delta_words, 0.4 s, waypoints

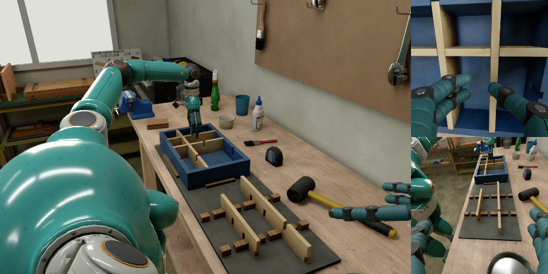R 271 331 431, -49 46 74, 86 11 50, 126, tips 0 -75 146, 12 74 147, -12 74 147. L -57 525 1181, 2 100 -9, -32 10 94, 22, tips 0 20 145, 12 -19 146, -12 -19 146. Base. Camera 637, -1 43 90, 100 1 0

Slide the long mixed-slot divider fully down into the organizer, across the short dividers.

R right 1 down 1 tipaway 0 L right 64 up 23 near 122 cw 23 tipleft 9 close 1t500500500i500501500m500501500
